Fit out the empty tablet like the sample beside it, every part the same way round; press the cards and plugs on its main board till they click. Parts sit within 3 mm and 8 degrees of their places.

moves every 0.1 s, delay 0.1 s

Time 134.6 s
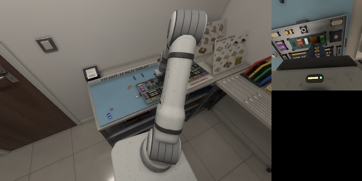C551 R550664401500600500593500537015e539536339 E483552

hold
hold
hold
hold
R500503500
R501506501
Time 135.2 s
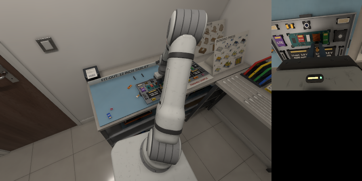C551 R549666398500600500591500542015e539536339 E483552

R501507501500499500500
R501505500
R500504499
R500504499
hold
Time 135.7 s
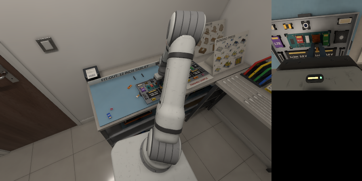C551 R549669399500600500590500543015e539537341 E483552

hold
R500500500500500500510
R500500500500500500504
hold
hold
hold
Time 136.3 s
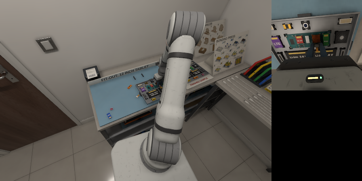C551 R549669399500600500590500543019e539538341 E483552

R500500500
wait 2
R500491500
R499483499500501500507
R492481496500506500500
R483487490500512500500
R470494483500521500500
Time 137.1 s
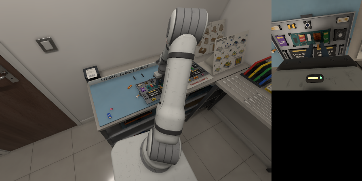C551 R548664398500600500591500540026e538535338 E483552

R460497476500529500500
R452499471500535501500
R448500469500538501500
R446501468500540501500
R446502468499539500500
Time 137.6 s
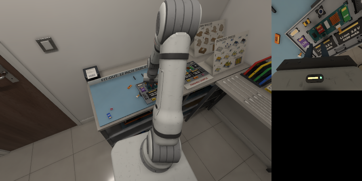C551 R528662386500600500600500492026e528529330 E483552

R451505471499536500500
R458508474500531501500
R470510482500523501500
R480509488500515501500
R490507494500508500500
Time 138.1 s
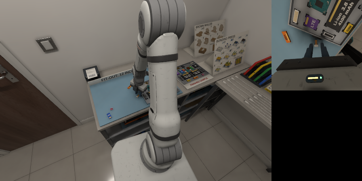C551 R506665373500600500580500440026e517527326 E483552

hold
hold
hold
hold
hold
R501505500
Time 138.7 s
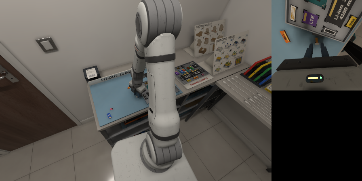C551 R504667371500600500575500434026e515527326 E483552

R501510500
R501510500
R500506500
hold
hold
